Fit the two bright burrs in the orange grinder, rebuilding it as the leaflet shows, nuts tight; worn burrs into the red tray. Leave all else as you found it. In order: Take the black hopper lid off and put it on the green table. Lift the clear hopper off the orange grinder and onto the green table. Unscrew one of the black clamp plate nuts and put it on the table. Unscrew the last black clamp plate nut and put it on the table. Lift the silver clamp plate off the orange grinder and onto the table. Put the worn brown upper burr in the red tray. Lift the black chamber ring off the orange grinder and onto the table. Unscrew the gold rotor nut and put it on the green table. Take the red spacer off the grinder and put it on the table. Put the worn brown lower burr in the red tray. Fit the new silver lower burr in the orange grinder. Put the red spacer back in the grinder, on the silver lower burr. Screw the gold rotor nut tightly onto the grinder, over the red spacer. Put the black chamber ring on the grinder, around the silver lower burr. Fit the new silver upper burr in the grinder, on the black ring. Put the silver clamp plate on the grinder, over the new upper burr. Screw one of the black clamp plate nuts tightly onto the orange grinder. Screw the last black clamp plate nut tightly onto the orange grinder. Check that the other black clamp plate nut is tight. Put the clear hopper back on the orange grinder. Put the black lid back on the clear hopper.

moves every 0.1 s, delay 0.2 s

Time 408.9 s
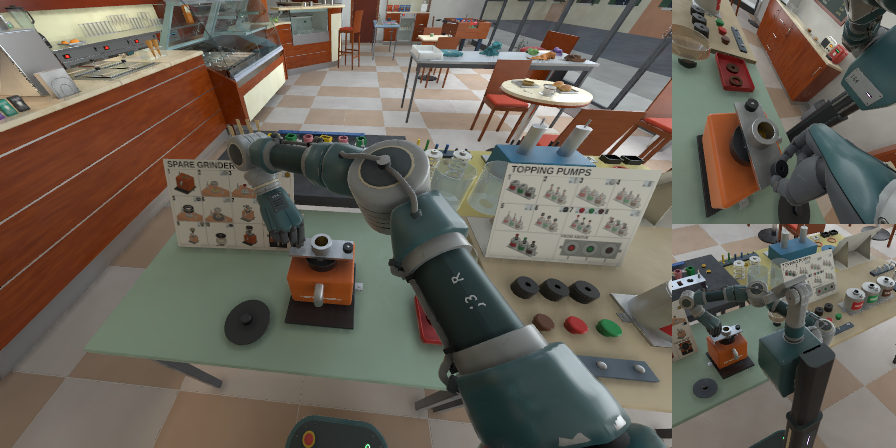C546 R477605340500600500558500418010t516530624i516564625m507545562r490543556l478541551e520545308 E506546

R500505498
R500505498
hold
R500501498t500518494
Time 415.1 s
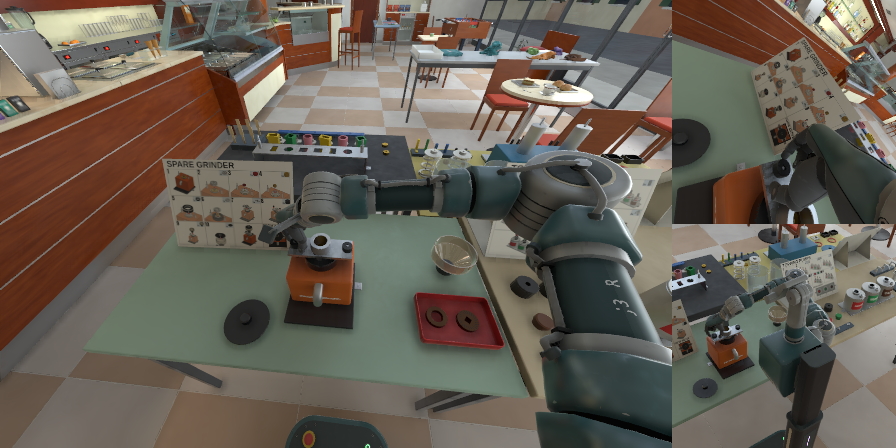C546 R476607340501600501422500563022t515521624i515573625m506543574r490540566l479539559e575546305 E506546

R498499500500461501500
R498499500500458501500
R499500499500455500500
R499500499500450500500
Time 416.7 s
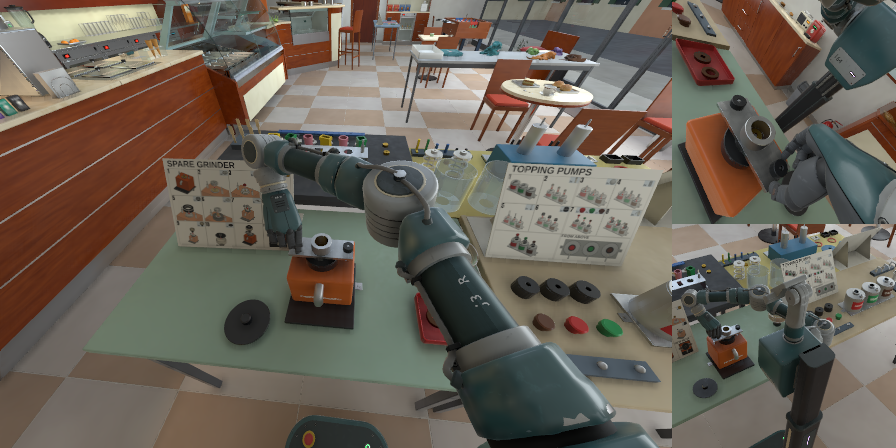C546 R477607340499600500547500412021t515522624i515573625m506543574r490540566l479539559e521548309 E506546

hold
hold
R500500499501500500500
hold
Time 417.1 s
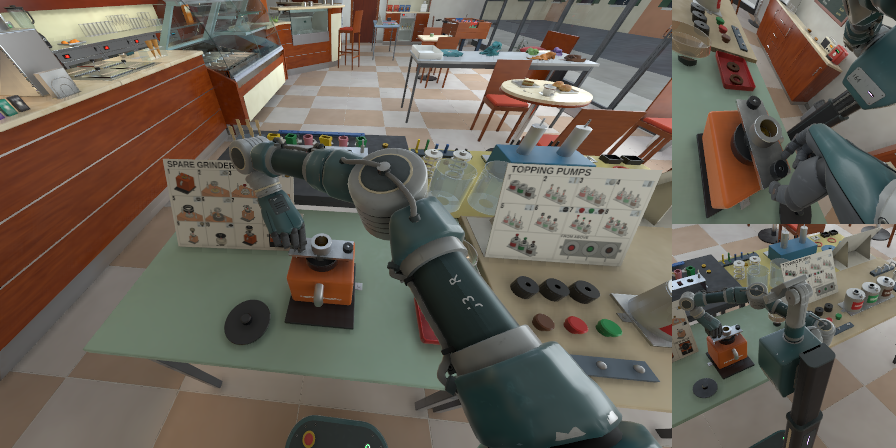C546 R477607340500600499558500419021t515522624i515573625m506543574r490540566l479539559e519547309 E506546

hold
Rt500505500i500495500
Rt500510500i501489500
Rt500511500i501488500
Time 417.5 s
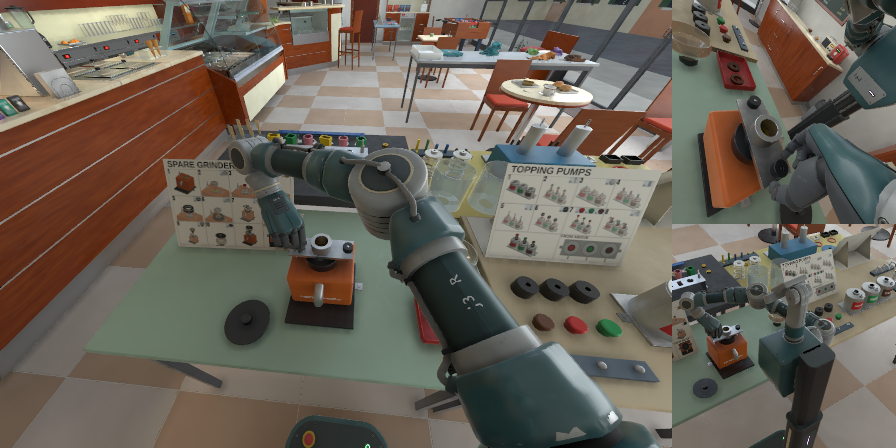C546 R476607340500600500558500419020t515522624i515572625m506543574r490540566l479539559e519547309 E506546

Rt500501500i500498500
Rt501504499i501494498m500500499r500500499l500500499
Rt501511496i502487495m500500497r500500497l500500497
Rt502517495i503483494
Rt501515495m500500497r500500497
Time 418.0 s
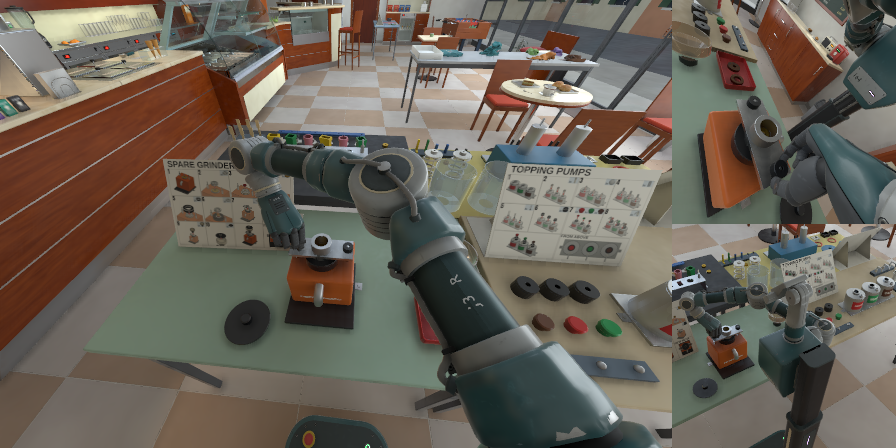C546 R476607340500600500558500419010t515529624i516565625m506544572r490540564l479540558e519547309 E506546

R500499499500506500500t501517495i502482494m500500497r500500497l501500498
R500499499500517500500m500500497l501501498
R501499499500532500500t502516495m500500497r500500497l501501498e516515505
R500499499500546501500m500500497r500500497l500500498
R501499499500555500500t502513496i502485496m500500497l500500498
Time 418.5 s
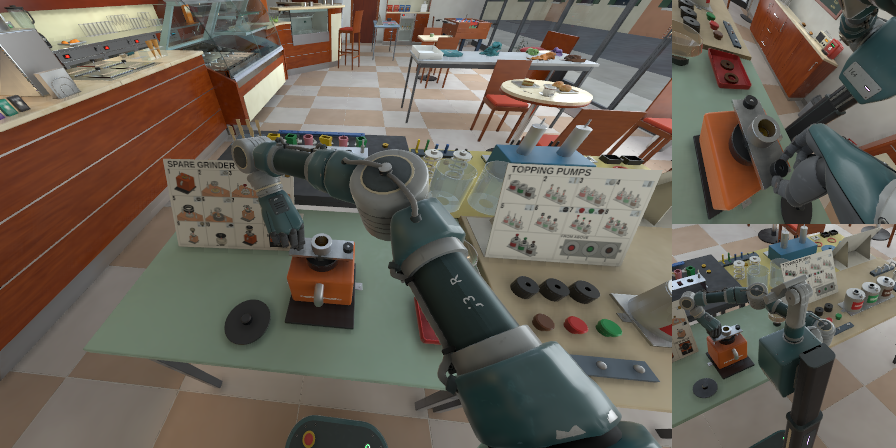C546 R476607340500600500545500411009t514530624i515565625m507544569r490540561l479540555e522549310 E506546

R500499498500558500500t502511497i502487497m500500497r500501497l500500498
R500499498500558500500t502513496i502485495m500500497l500501498
R500498498500558501500t503516496i503484495m500501498
R500499498500558501500t503517495i503483495m500501498r499501499
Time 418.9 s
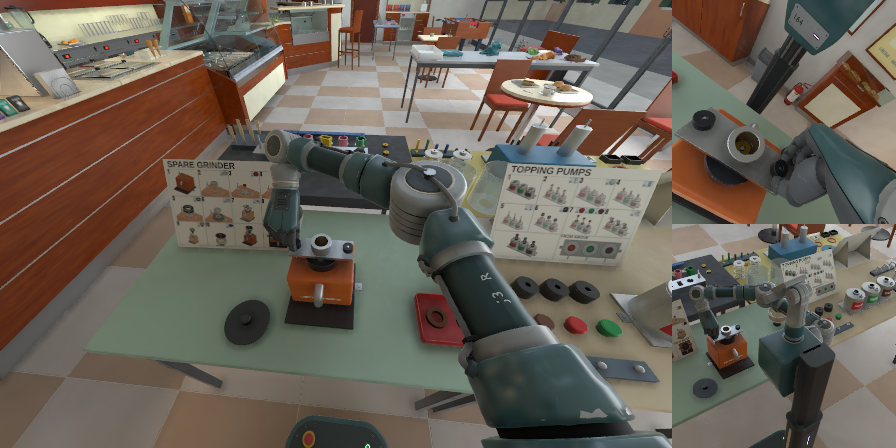C546 R476607340501600500471500404010t515529624i515564625m507544565r491540558l479540553e542554312 E506546

R500499498500558501500l500501499
R499499498500557500500r499501499e550484488
R499499498500554500500
R499499497501550500500e526462488
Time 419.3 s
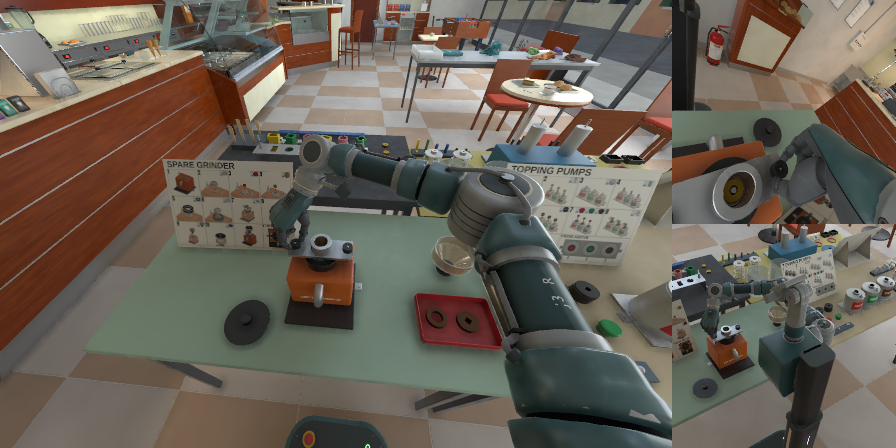C546 R476607340500600500410500456010t514529624i516564625m507545563r490541557l478542551e565552309 E506546

R499500497501542501500r500502500
R499500498501536500500e499453491
R499500498500534500500
R500500498500532499500
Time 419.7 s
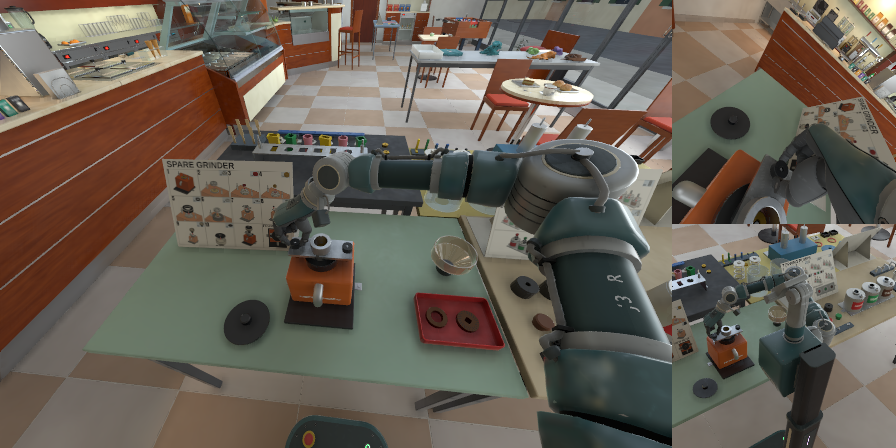C546 R476607340500600500402500520010t513529624i516564625m507545563r490543556l478542551e571536305 E506546

R500500498500530499500e482467494
R500501498500528499500e490490499
R500501498501528499500t506518495e498511505
R499501498501536499500e500526510
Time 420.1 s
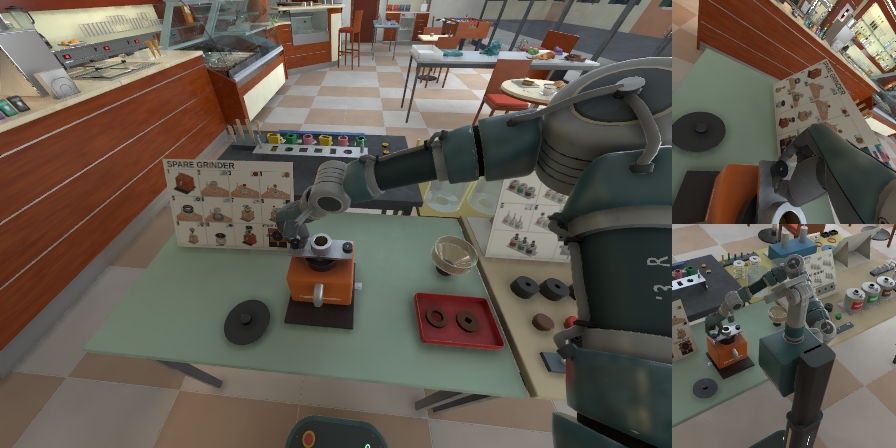C546 R476607340500600499420500560010t513529624i516564625m507545563r490543556l478542551e566522302 E506546

R499500498501547499500e486529514
R499500498500555499500
R498500499500558499500e454502510
R498500499501559498500
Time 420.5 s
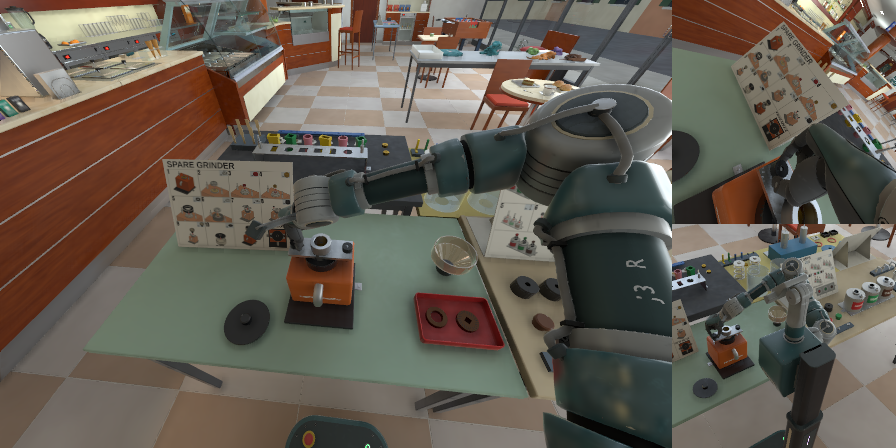C546 R476607340499600500464500593010t515530624i516564626m507545563r490543556l478542551e561531307 E506546

R498500499501559498500e449512508
R498499499500558498500e458539511
R499499499500558499500e463553510
R499500499499559499500
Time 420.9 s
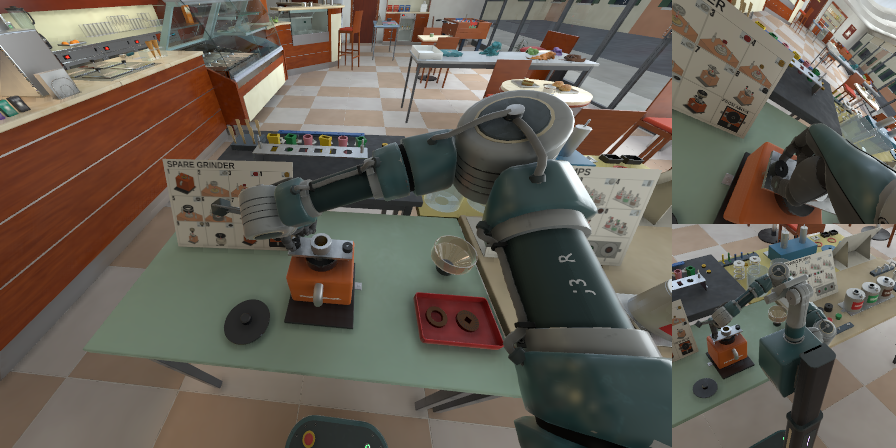C546 R476607341498600501544500590010t514530624i516564626m507545563r490543556l478542551e543536311 E506546

R499500499500558498500e460520498
R499499499500551498500e465500495
R499499499500541499500e472492495
R499499499500528499500e481494496
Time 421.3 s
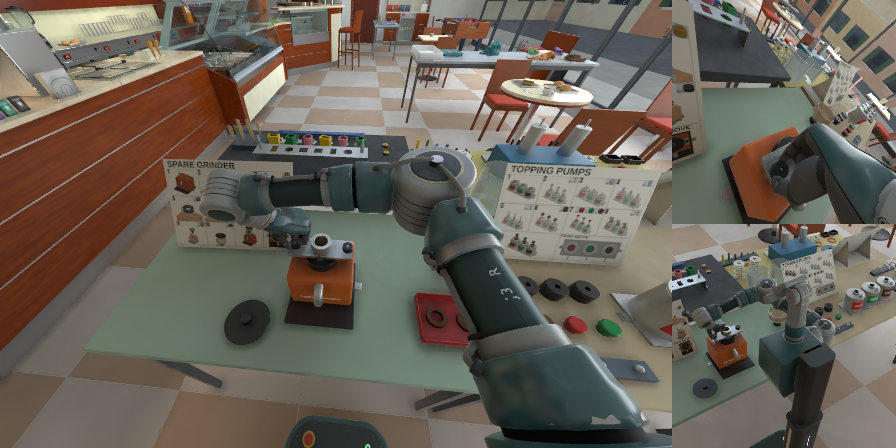C546 R476607340499600501595500530010t515530624i516564626m507545563r490543556l478542551e528546311 E506546

R499499499500518499500e487497497
R499499499499509500500
hold
R500499499500501500500
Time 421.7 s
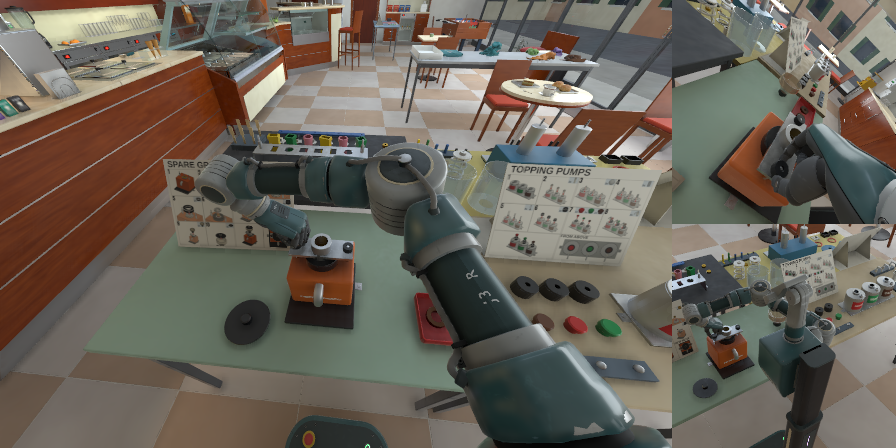C546 R476607340500600501600500494009t515530624i516565626m507545563r490543556l478542551e523545310 E506546

hold
hold
Rt504515495i502483494
R500499499500498500500t502507498i501492498
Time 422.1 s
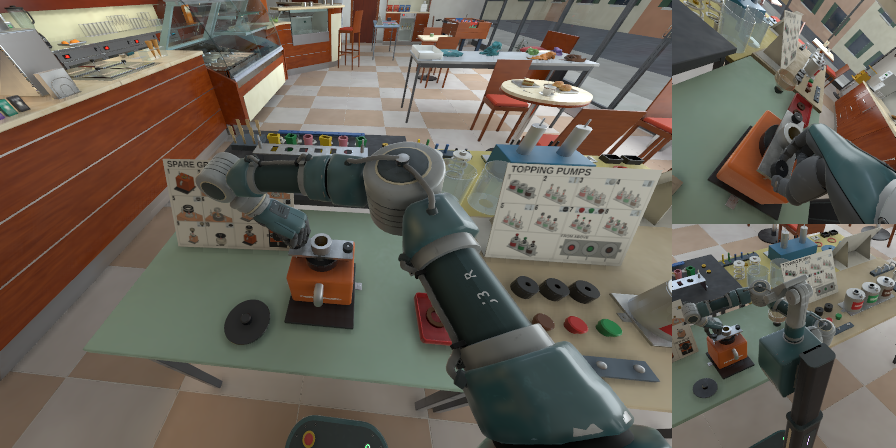C546 R476607340500600501600500492009t515530624i516565626m507545563r490543556l478542551e523545310 E506546

R500499499500496500500t499500500i501500500
R500499499500488500500t500499500i501501500e506500501
R500500499500477500500t500499500i500501500
R500500499500462500500t500498500i500501500e521502504
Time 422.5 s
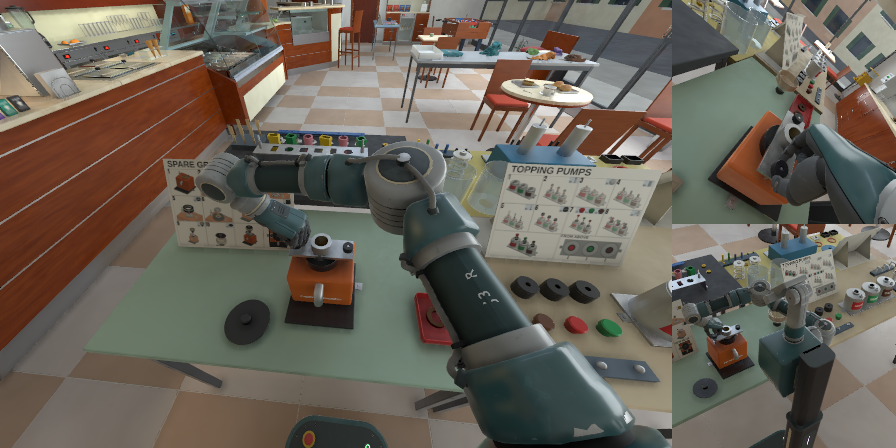C546 R476607340500600501600500496011t515529624i516566626m507545563r490543556l478542551e524545310 E506546

R500500498500450500500t500497500i500503500e532505505
R500500498500443500500t500493500i500506500m500499505r500500503l500499501e539505505
R501500498500442500500t500494500m500499506r500498506l501498505e543501503
R501499499500442500500i499503499m500501507r500499504l500498504
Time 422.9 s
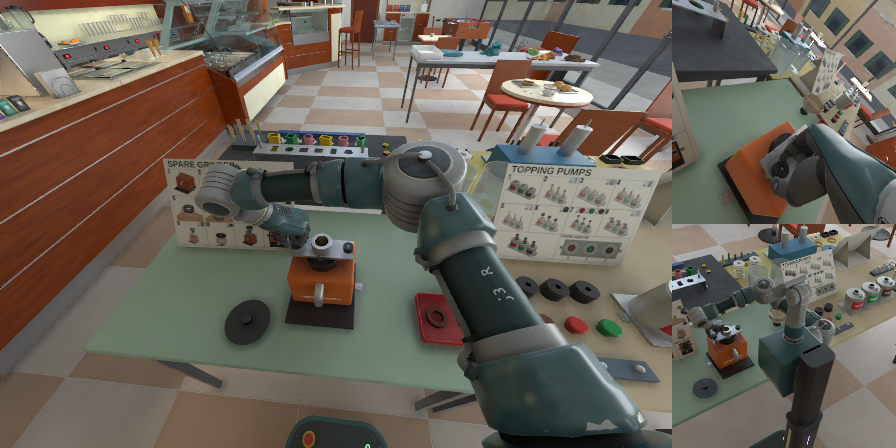C546 R476607340500600500586500551015t515527624i516569626m507545563r490543556l478542551e536545312 E506546

R500500499500442500500m500500506r500498505l501498506e551502498
R500500499500442500500m500500505r500498503l500499504
R500501498500443501500r500498503l501500504e552502491
R500500498500443501500i500499500m500500502r500500502l500500502
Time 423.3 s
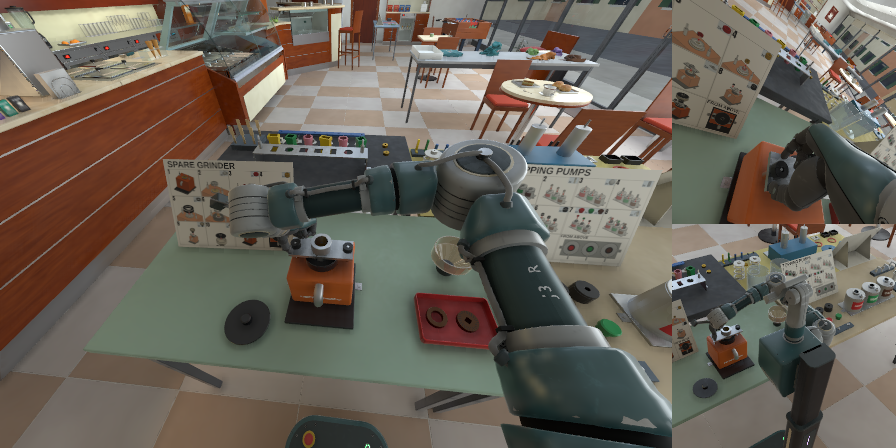C546 R476608340500600500521500598022t515522624i515573625m507544571r490541562l479539557e555546311 E506546

R500499499500443501500r500500502
R499499500500449501500e534504489
R499500500499456501500
R498500500499460501500
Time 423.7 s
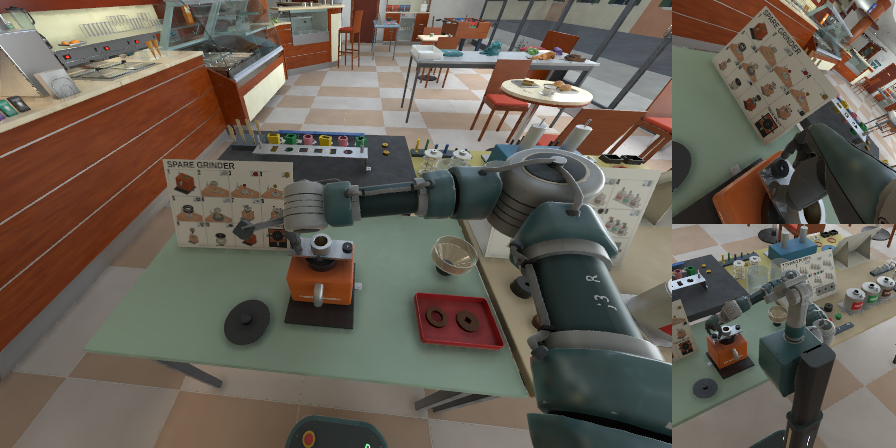C546 R476607340501600500452500588022t515521624i515572625m507544574r490540565l478539559e569546308 E506546

R499500500499461501500
R499500500500461501500
R499499500500461501500
R498500500500458500500
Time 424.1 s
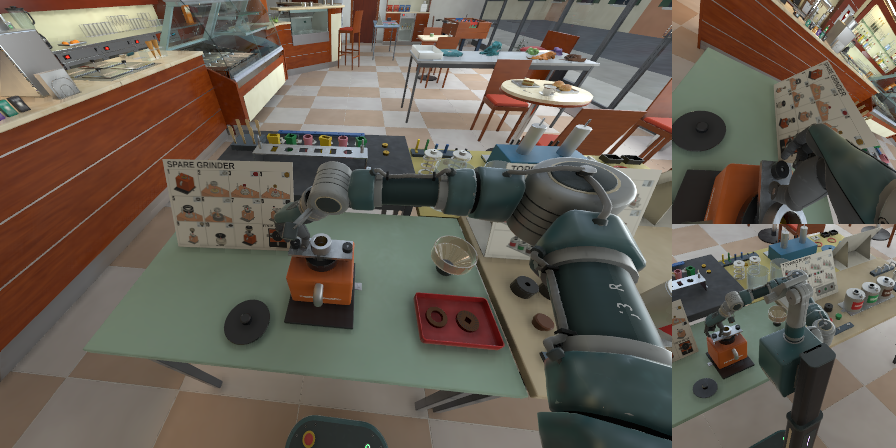C546 R476607340500600500408500539022t515521624i515572625m507544574r490540566l478539559e575550305 E506546

R498500499500455500500
R499500499500450500500
R499500499500446500500
R499500499500443500500
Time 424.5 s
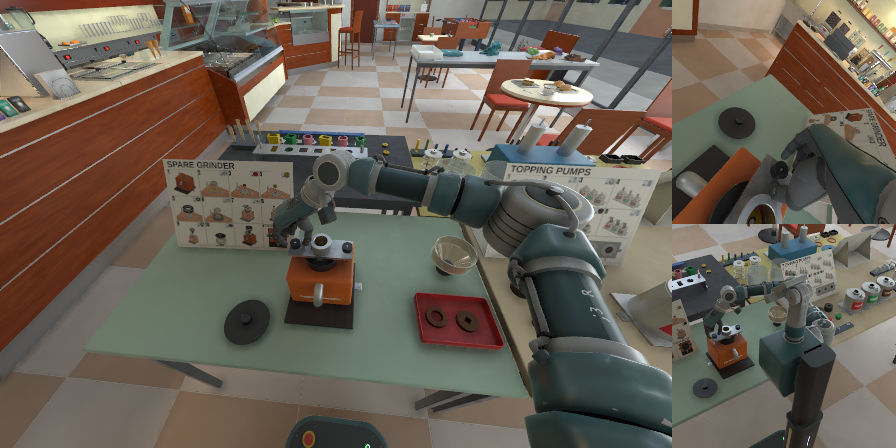C546 R476607340500600500402500480021t515521624i515572625m507544574r490540566l478539559e567560308 E506546

R498500499500441500500e438497510
R499500499500441499500e436485506
R499499499501442499500e435480503
R500499500501442499500
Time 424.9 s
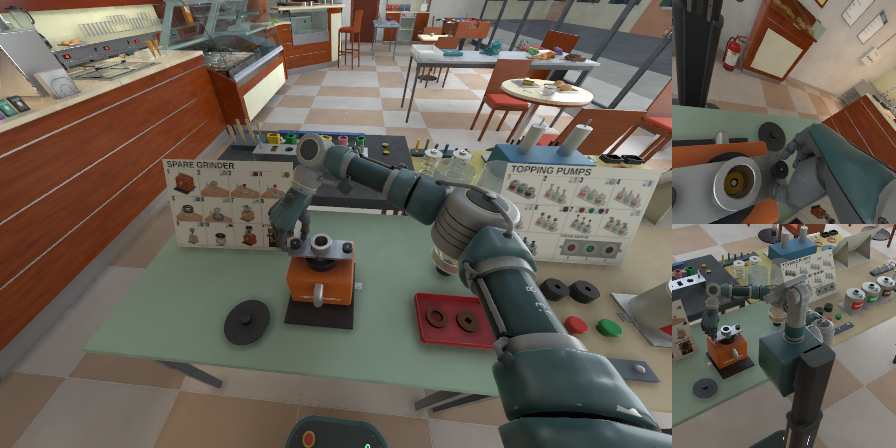C546 R476607340499600500446499416022t515521624i515572625m507544574r490540566l478539559e545560312 E506546

R500500500501443499500e446483495
R501500499501450498500
R501499499501460498500e469474492
R502499500501471499500e479477494
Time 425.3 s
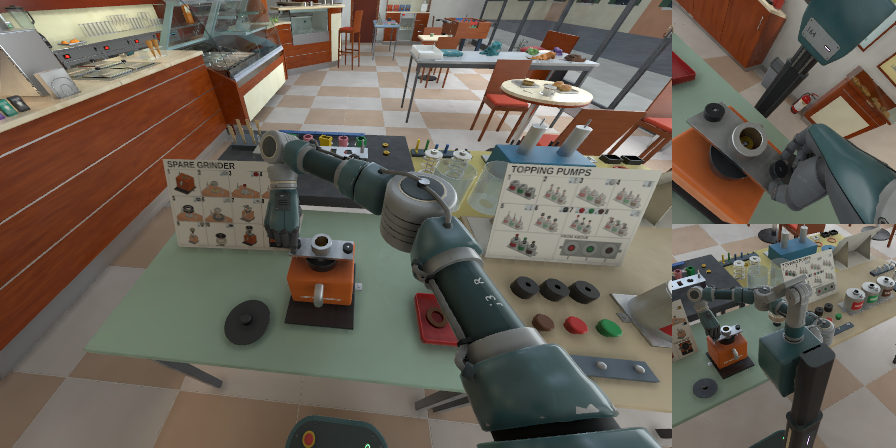C546 R476608340498600499523500403022t515521624i515572625m507544574r490540566l478539559e525553310 E506546

R502499500501481499500
R501500499501490499500
hold
R500499499500499500500
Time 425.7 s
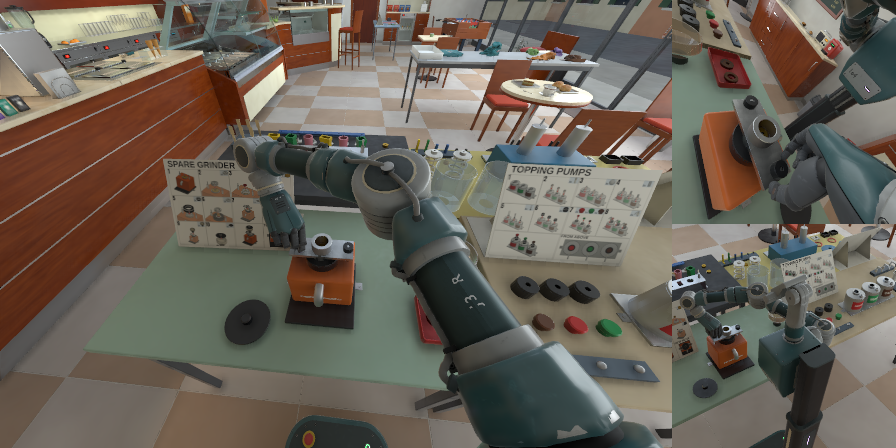C546 R477607340500600500557500418022t515521624i515572625m507544574r490540566l478539559e520547309 E506546

R500499499
hold
hold
hold
